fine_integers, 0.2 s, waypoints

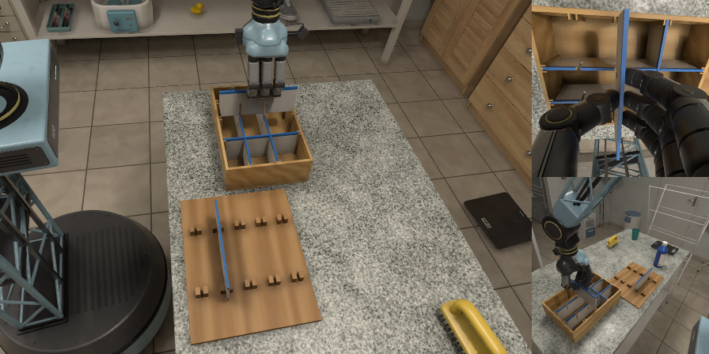R 644 -6 1023, -2 -11 -99, -10 -99 11, 0, tips 0 -11 175, 30 10 178, 0 10 178, -30 10 177. Camera 385 -697 1610, 25 57 -79, 95 -30 8
64419,-595,102336,30280,-1573,-161,0,0,-1112,17546,3034,1017,17750,0,1015,17785,-3034,1046,17746

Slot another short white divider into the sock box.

64437,-557,101719,30283,-1574,-151,0,0,1073,16400,3034,-35,17312,0,-227,17293,-3034,-73,17290
